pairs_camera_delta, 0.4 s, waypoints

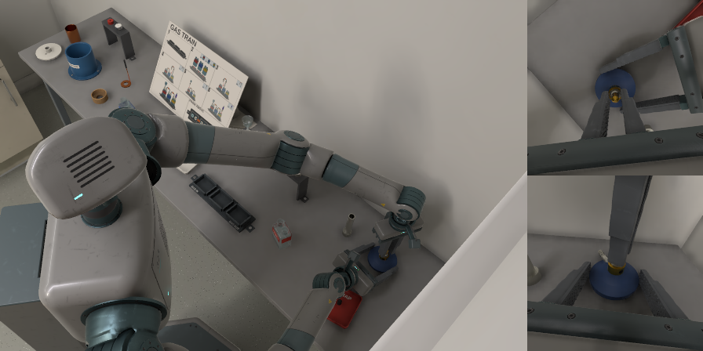R 364 255 1483, 72 -17 67, 59 65 -47, 89. L 369 225 1445, -1 59 81, -94 27 -21, 21. Base. Camera 2207, 1 -59 -81

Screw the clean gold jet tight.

R: position x=+0 y=+0 z=+0 rotation rx=+0.1 ry=+0.0 rz=+0.0 grip=-10 | L: position x=+0 y=+0 z=+0 rotation rx=+0.1 ry=-3.9 rz=-5.2 grip=-21 | base forward=+0 left=+0 turn_left=+0.0
